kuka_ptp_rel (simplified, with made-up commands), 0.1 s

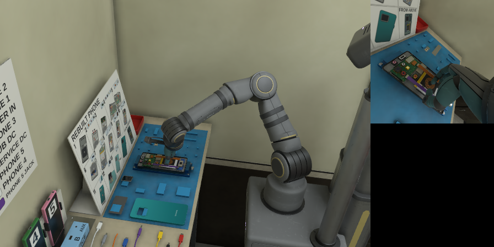R joints 57 41 79 109 112 -84 -41, 467 -38 43, 13 15 -98, -3 -99 -16, 7, tips 14 25 90, 15 52 91, 5 36 61. Torso joints 416. Base. Camera 265 979 928, 12 -81 -57, -99 -16 3

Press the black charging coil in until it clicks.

PTP_REL {A1 -0.31, A2 0.30, A3 -0.45, A4 0.27, A5 -0.45, A6 0.29, A7 -0.10}
GRIP(6.9)
SET_index({index_x 0.0, index_y 1.5, index_z 0.4})
